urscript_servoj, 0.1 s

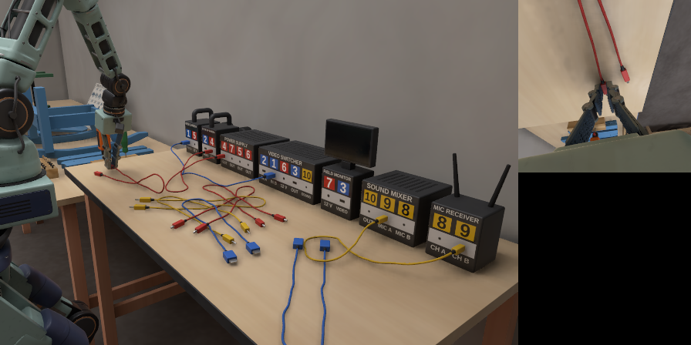R joints -20 26 15 124 24 25 -86, 353 300 36, -4 31 -95, -99 -13 0, 11. Torso joints 315. Base. Camera -68 -1044 415, 58 76 -30, 79 -61 0
servoj([-0.3460, 0.4468, 0.2576, 2.1555, 0.4146, 0.4443, -1.4941])
rq_move(235)
set_torso([0.315])
set_base([0.000, 0.000, 0.0000])

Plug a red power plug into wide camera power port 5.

servoj([-0.3720, 0.3704, 0.2206, 2.1275, 0.3968, 0.5276, -1.3947])
rq_move(255)
set_base([0.000, 0.000, -0.0003])
